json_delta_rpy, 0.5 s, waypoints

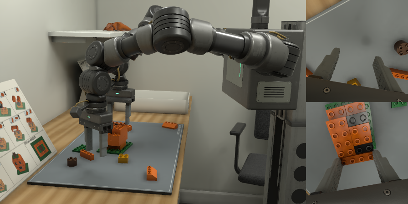R 567 16 888, 0 0 -100, 95 -32 0, 56. L 630 290 866, 0 0 -100, 65 -76 0, 61. Base. Camera 533 1391 1242, -7 -98 -20, -100 6 2

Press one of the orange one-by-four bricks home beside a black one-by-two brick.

{"right": {"position": {"x": 0.2, "y": 0.1, "z": -8.4}, "rotation": {"roll": -0.2, "pitch": 0.0, "yaw": 0.2}, "grip": 0.42}, "left": {"position": {"x": 0.6, "y": 0.0, "z": -0.6}}}
